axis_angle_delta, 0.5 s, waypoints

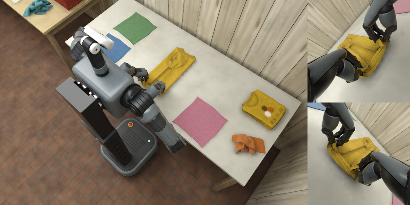R 339 -74 852, 0 -1 -100, 94 35 0, 0, tips 18 44 120, 25 60 125, 6 59 125, -13 53 121. L 338 67 852, 0 1 -100, -94 33 1, 0, tips 17 -45 120, 25 -59 124, 6 -58 124, -13 -54 121. Base. Camera -203 -606 2230, 30 32 -90, 67 -74 -4

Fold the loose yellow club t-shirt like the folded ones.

right position: 3.2 0.1 4.1; thumb: 0.4 2.8 -1.5; index: -0.2 -2.3 -1.0; middle: 0.0 -1.3 -0.6; ring: 0.0 -0.2 0.0
left position: 3.2 0.0 4.0; rotation: -0.13 0.18 0.98 0.4; thumb: 0.5 -2.7 -1.6; index: -0.2 2.0 -0.8; middle: 0.0 0.9 -0.4; ring: 0.0 -0.1 0.0
base: 0.0 0.0 0.0
